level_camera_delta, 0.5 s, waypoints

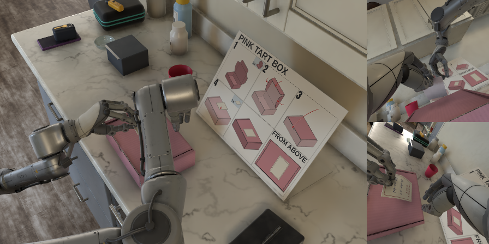R -14 830 821, -1 100 0, 6 0 100, 12, tips 16 36 134, 25 65 136, 7 65 135, -11 65 131. L -135 828 817, 89 41 22, -36 91 -21, 0, tips 17 -44 134, 25 -55 135, 6 -59 135, -11 -56 131. Base. Camera 976, 0 71 70, 100 0 0

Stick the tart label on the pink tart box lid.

R500500500500500500501t500500500i499500500m500500500r500500500 L504502488500502500500t499494499i499505498m500502499r500500500
